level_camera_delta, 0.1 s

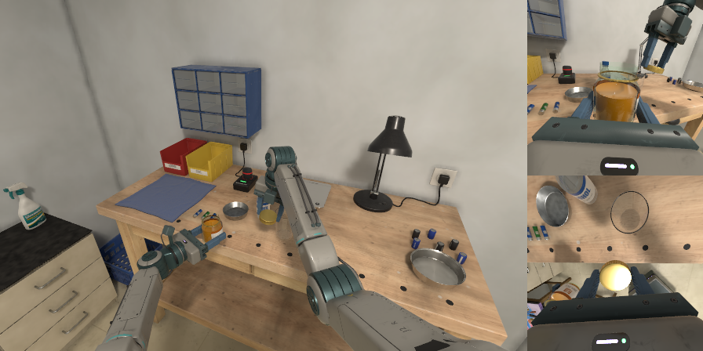R 19 509 684, -14 98 11, 92 17 -35, 56. L -158 561 661, 69 0 72, 72 0 -69, 66. Camera 676, 0 47 88, 100 0 0

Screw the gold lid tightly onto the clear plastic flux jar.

R436465503501479498490 L500499500500500500490
